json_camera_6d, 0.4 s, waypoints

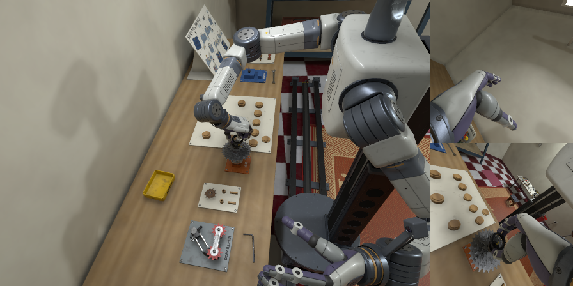R 88 -18 1011, 9 66 75, 93 -33 17, 38, tips 15 19 125, 24 73 126, 6 71 126, -10 41 59, -21 41 53. L 107 168 434, -87 -40 29, 45 -42 79, 96, tips 15 12 123, 21 -106 124, 4 -106 125, -13 -107 122, -28 -104 102. Base. Camera 890, -9 -67 -74
{"right": {"position": [0.088, -0.018, 1.011], "rotation": [-0.359, -0.679, 0.640, 0.929, -0.326, 0.174], "gripper": 0.038, "thumb": [0.015, 0.019, 0.125], "index": [0.024, 0.073, 0.126], "middle": [0.006, 0.071, 0.126], "ring": [-0.010, 0.041, 0.059], "little": [-0.021, 0.041, 0.053]}, "left": {"position": [0.107, 0.168, 0.434], "rotation": [0.196, -0.815, -0.545, 0.452, -0.418, 0.788], "gripper": 0.096, "thumb": [0.015, 0.012, 0.123], "index": [0.021, -0.106, 0.124], "middle": [0.004, -0.106, 0.125], "ring": [-0.013, -0.107, 0.122], "little": [-0.028, -0.104, 0.102]}, "base": [0.000, 0.000, 0.000]}

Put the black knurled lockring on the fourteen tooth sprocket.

{"right": {"position": [0.082, -0.005, 1.016], "rotation": [-0.359, -0.680, 0.640, 0.929, -0.325, 0.177], "gripper": 0.023, "thumb": [0.015, 0.026, 0.124], "index": [0.023, 0.069, 0.125], "middle": [0.006, 0.067, 0.125], "ring": [-0.010, 0.041, 0.059], "little": [-0.021, 0.041, 0.053]}, "left": {"position": [0.107, 0.167, 0.434], "rotation": [0.196, -0.815, -0.545, 0.453, -0.417, 0.788], "gripper": 0.096, "thumb": [0.015, 0.012, 0.123], "index": [0.021, -0.106, 0.124], "middle": [0.004, -0.106, 0.125], "ring": [-0.013, -0.107, 0.122], "little": [-0.028, -0.104, 0.102]}, "base": [0.000, 0.000, 0.000]}
